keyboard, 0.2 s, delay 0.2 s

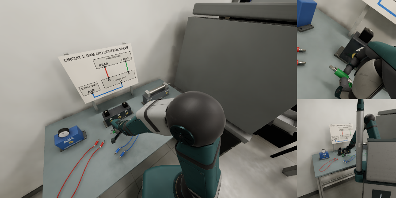R -219 614 330, -25 97 0, -60 -16 78, 3, tips 18 31 106, 19 54 108, 6 44 65. Base. Camera 658, 0 69 72, 100 0 0

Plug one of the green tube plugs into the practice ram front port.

> d7 r8 w5 k1 e2 x3 thumb 0 2 -1 index 1 -1 0
